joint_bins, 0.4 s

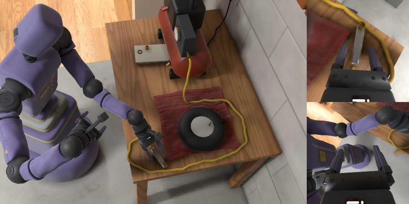R joints 88 51 -42 99 -56 89 -14, 392 -98 274, -10 79 -61, 91 -18 -38, 68. L joints 61 -19 0 50 2 -50 160, 605 -30 28, 66 -35 -66, -46 -89 0, 49. Torso joints 113. Camera 732 -472 1232, -17 48 -86, 92 38 3

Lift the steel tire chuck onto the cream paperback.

128 128 128 128 128 128 128 255 132 129 130 111 130 141 126 183 128
